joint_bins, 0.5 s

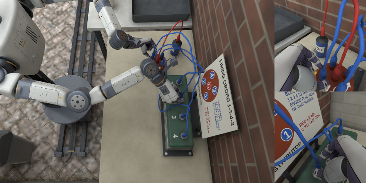R joints 76 13 -57 45 13 -77 118, 844 -239 181, 61 13 -78, 21 -98 0, 5, tips 15 33 125, 15 62 125, 6 43 74, -10 40 66, -21 39 60. L joints 89 13 -98 79 39 -79 144, 720 13 147, 51 -35 -79, -57 -82 0, 14, tips 15 -26 124, 15 -67 125, 7 -43 74, -10 -40 66, -21 -39 60. Torso joints 623. Base. Camera 666 -543 1031, -3 36 -93, 100 0 -3

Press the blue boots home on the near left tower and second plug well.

128 128 128 128 128 128 128 0 130 147 120 131 109 120 128 128 125 128 128 126 128 128 126 128 128 128 128 128 128 128 38 128 128 128 128 128 128 128 128 128 128 128 128 128 128 128 128 128 128 128
